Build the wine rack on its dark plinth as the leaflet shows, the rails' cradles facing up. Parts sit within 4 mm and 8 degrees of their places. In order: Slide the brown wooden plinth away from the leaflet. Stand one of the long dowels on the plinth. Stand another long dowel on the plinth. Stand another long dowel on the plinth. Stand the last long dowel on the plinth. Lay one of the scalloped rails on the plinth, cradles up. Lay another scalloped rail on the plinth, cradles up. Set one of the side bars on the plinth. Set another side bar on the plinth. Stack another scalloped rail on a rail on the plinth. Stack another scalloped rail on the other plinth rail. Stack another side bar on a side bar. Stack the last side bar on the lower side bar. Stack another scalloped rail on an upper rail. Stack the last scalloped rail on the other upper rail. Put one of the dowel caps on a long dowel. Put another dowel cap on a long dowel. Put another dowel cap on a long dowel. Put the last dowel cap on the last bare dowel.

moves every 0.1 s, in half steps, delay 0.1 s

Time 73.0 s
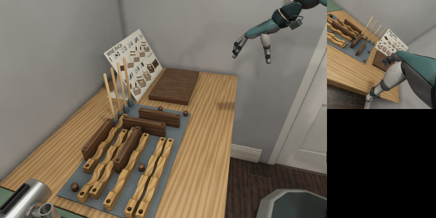C536 R576574429500600500415500552096t515488623i521606624m504606625e678524371

hold
B504500495
B513500482
B524499465
R497502504 B535498449
R499502504 B542498439
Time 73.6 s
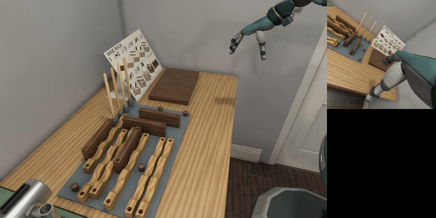C536 R575574444500600500420500560096t515488623i521606624m504606625e671524377

B546497435
B546497434
B542498441
B535498452
B525499465
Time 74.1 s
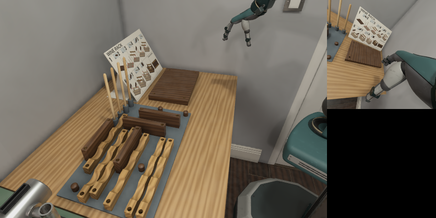C536 R577574482500600500436500577096t515488623i521606624m504606625e656524394

B512500483
R501498496
R501496494
hold
hold
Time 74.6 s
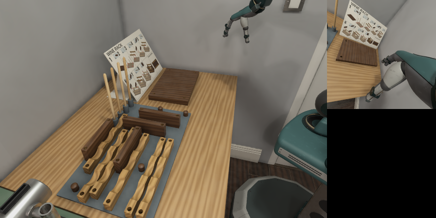C536 R578574486500600500438500579096t515488623i521606624m504606625e654524396

hold
R476516511502496502500t500502501i500498501m500498500
R448534522504494503500t500512501i500488501m500488500
R428548532504492503500t500511501m500488500
R418554534505490505500t500513500i500488500m500488500
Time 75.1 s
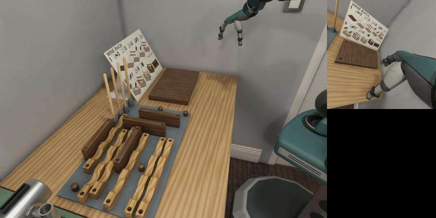C536 R569580490499600501435498576083t515498624i521595626m504597625e649524403

R414556535507490505500t500511500i500489500m500488500
R413558537507492507500t500512500i500488500m500488500
R413556537505494507500t500514500i500489500m500488500
R412556535505492507500t500507500
R412558535507492507500t500510499i500494499m500497499
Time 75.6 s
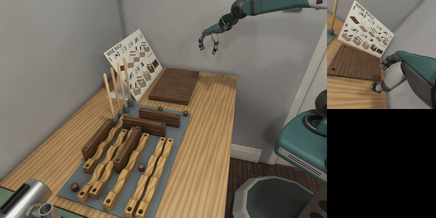C536 R548594499495600505430492571051t515514624i521580626m504581625e636526416

R414558535507494507500t500502500i500495500m500496500
R414556535505494507500t500503500i500497500m500496500
R413556537505494507500t501510498i500492499m500495499
R413558537507494507500t500501500i500499500m500498500
R413558537507496507500t500509499i500494499m500497500
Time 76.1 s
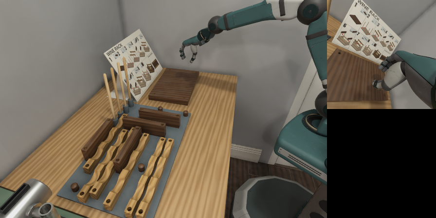C536 R522611511489599510426485566034t516524623i521571625m504574625e615538433

R413556537507496509500t499495501i500504501m500500501
R412556535507496507500
R414556535505496507500
R413558537505496507500t500498500i500501500m500501500
R413558537507496507500
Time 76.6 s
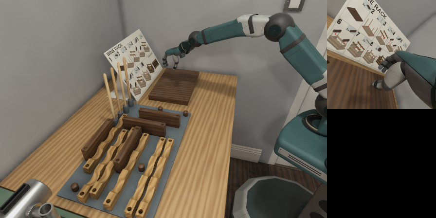C536 R501625520484598513425479562040t515520624i521574626m504574625e600552443

R416556536507496509500
R428546532505498507500
R448534524503498507500
R472518514
hold
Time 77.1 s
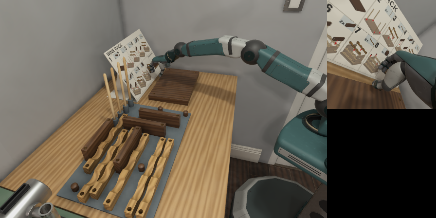C536 R482637528479596516424473560040t515520624i521574626m504574625e586580451

hold
hold
hold
R500500500t501500500i500501500
Rt515505501i501510500m500505501
Rt541526493i502533495m500517503
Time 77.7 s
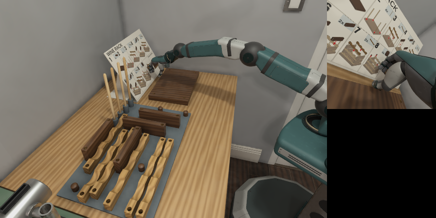C536 R482637528478596517424473559040t516520624i521575626m504575625e586580451

Rt551547477i504552484m500552496
Rt536562461i504551477m500568480
Rt501563455i503532481
Rt485542470m500526480
Rt488515490i501507493m501504496
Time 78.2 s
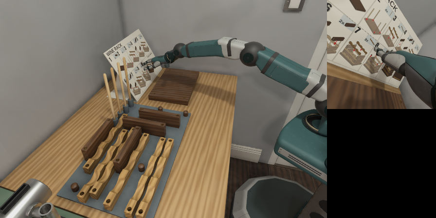C536 R482637528478596517424473559029t564599575i526638603m504648608e586580451

Rt496499503i497494506m500493506
Rt498485511i491464523m499457520
Rt489472513i491430527m500413504
Rt477461507i496421514m502410466
Rt469458495i499447502m503443449
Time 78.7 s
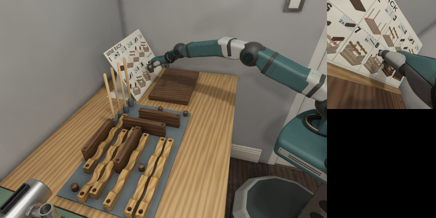C536 R482637528478596517424473559000t551583588i517589628m504579622e586580451

Ri501472496
Rt485483494
Rt494494499i500497499m500499496
R500502500t499498499i500498499
R501520496t498498499
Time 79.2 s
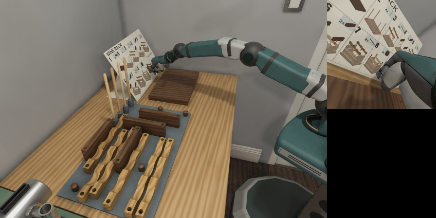C536 R482637528478596517424473559000t523546581i517549625m506543574e586581451

R501538494
R501546496i500498500
R503546496
R509540493i500499500
R516532490i500501500
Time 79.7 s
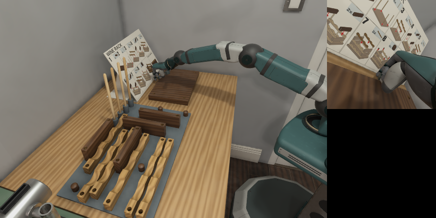C536 R483649526478596516424473559000t521544580i517547624m506543574e585582451

R527518484
R536506477
R543504470500500498500i500499500
R545502468i500496499
R543502468i500495498
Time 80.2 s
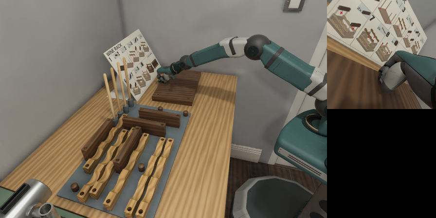C536 R490651521478596517424472559000t521544580i517553626m506543574e588573449

R543502468i501491497
R543502468i502488496
R541502470i502485495
R541500470i503484495
R538500473i502487496
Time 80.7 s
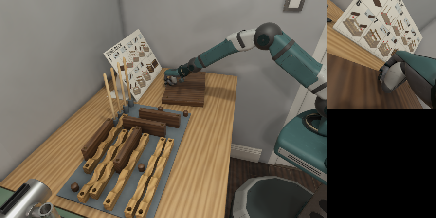C536 R501651513478596517424472559000t521544580i516554626m506543574e595559444

R525500484i502486495
R511502494
Ri501493497
Ri501494498
R509502497
R521502495500502500500
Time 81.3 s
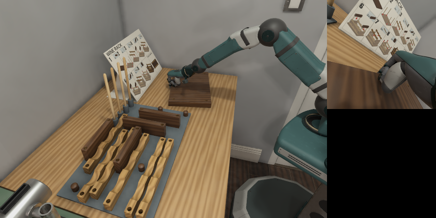C536 R504651511478596517424472559000t521544580i517547624m506543574e596557443

R533502495i501492497
R531502497
R514502500498502500500
hold
hold
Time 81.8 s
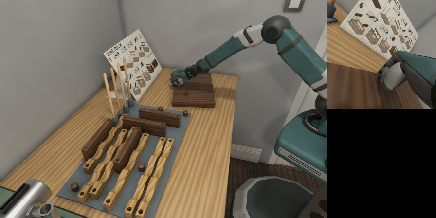C536 R508651510478596517425472560000t521544580i517547624m506543574e598554443

R519500495
R534500489500502498500
R545502487
R543502486500502500500
R541500486498504500500
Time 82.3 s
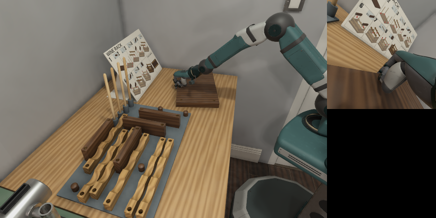C536 R514651508479596518426472561000t521544580i517547624m506543574e601551442

R540500488
R540500488
R536502489500502500500
R523500493
hold
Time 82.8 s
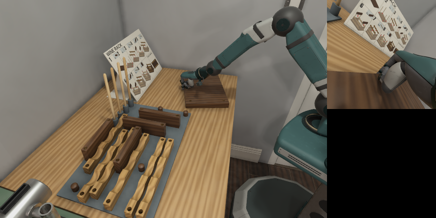C536 R523651505478596518427472563000t521544580i517547624m506543574e606546439

R506502501
Ri501494498
R504496501
R494476501
R484452502500498498500
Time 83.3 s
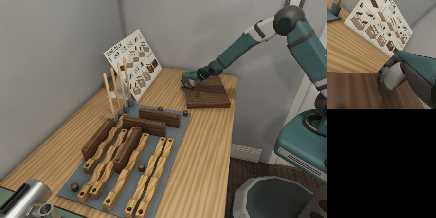C536 R523651505479596518427472563000t521544580i517547624m506543574e606546439

R486440500
R494446499500500500500i500499499
R498466500i500501500
hold
Ri500502501
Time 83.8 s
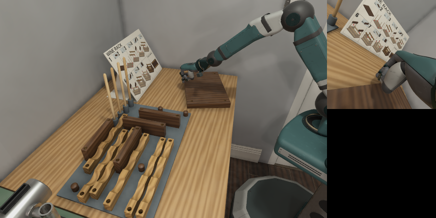C536 R521639505479596518427472562000t521543580i518544623m506543574e609542436

hold
Ri499505502
Rt500501506i498512503m500500504
Rt498492529i498527505m499504521
Rt495468543i500544503m498525543
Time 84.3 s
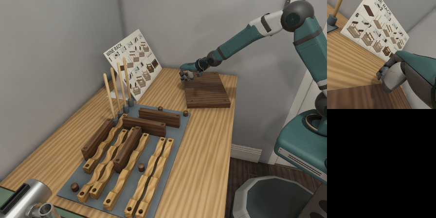C536 R521639505479596518427472562000t521544590i516556627m506543582e609542436

Rt495449534i504548498m498548543
Rt497455515i504529497m499556527
Rt499472500i504517496
Rm500518500
Rm500507500
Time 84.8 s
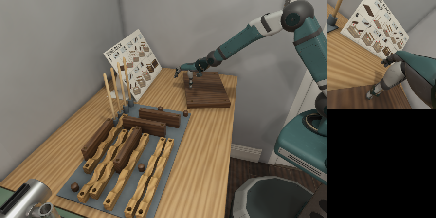C536 R521639505479596518427472562096t516491624i521603625m504602626e609542436

Rm500504500
R502496500t500499500m500502500
R502486500e500486500
R500470500e500470500
R500458500e500460500
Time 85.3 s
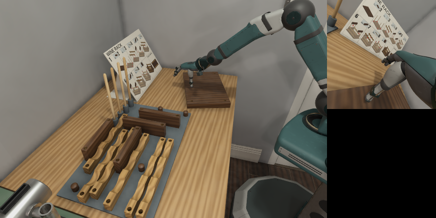C536 R521636505479596518427472562096t515488623i521606624m504606625e609541435

R500452500e502456498
R500450500e502456498
R500458500e500458500
R500474500e495466503
hold
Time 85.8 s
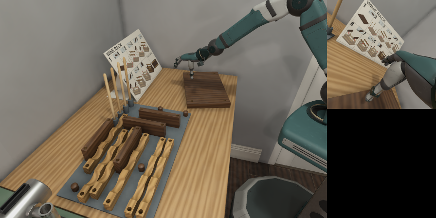C536 R521624505479596518427472562096t515488623i521606624m504607625e610529435

hold
hold
hold
hold
R487500492497504510500t500511501i500491501m500490500
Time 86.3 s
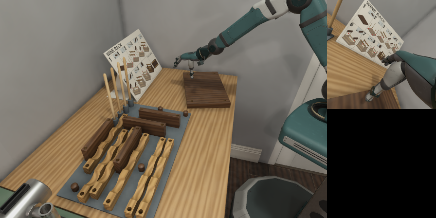C536 R521624505479596518427472562096t515488623i521606624m504607625e609527436

R474500482493508519500t500513501i500488501m500488500
R465500476490510527500t500512501i500487500m500489500
R460500474489512531500t500508501i500489500m500488500
R458500471487510532500i500488500m500488500
R458502471487510534500t499503498i500488500m500488500
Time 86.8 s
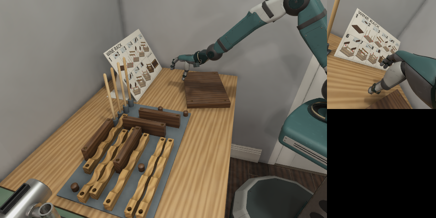C536 R513624499460591513439463570071t516503626i521588625m504590625e607528435

R460502472485510534500t500507499i500488500m500488500
R460502472485508532500t500509500i500495500m500495500
R458502471485506532500t500511500i500496500m500495500
R458502471483506534500t499500500i500499500m500499500
R458504471483504534500t500508499i500491499m500494499
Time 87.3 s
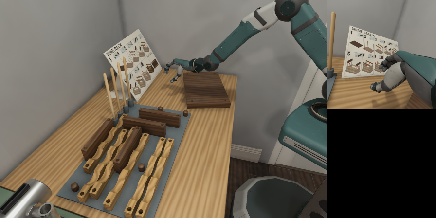C536 R500624491435576504457458580047t515514625i521575625m504577626e600533435

R458504473483504534500t500504500i500499500m500498500
R458502473481502532500t500505500
R460502474481502532500t501508499i500498499m500498499
R460504474481500532500t500501500i500502500m500501500
R458504473479500531500m500501500
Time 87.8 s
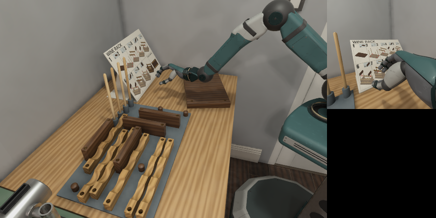C536 R487623483414550494472464589036t516522624i521571625m504573625e591542435

R460504474479498531500
R460504474479498531500
R459504476479496531500
R459504476479496531500
R460504474479494529500
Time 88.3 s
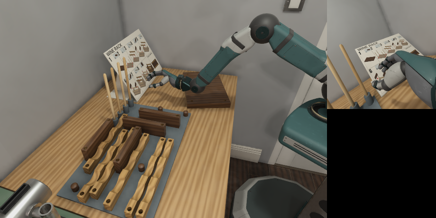C536 R477624476404524484478474594041t515519624i521574625m504575625e584551435

R461504476478494527500
R467502481480494523500
R476502486487496518500
R487502492492498511500
hold
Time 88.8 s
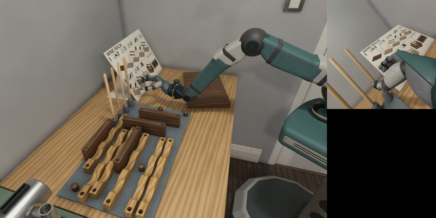C536 R468624471403501477477485596041t515519624i521574625m504575625e577562433

R500500500500500500500
hold
R496498499t500505500i500495500m500495500
R478498499500498500500
R458498500t500501500i500499500m500501500
R449498500500498500500t500508498i500496499m500498499
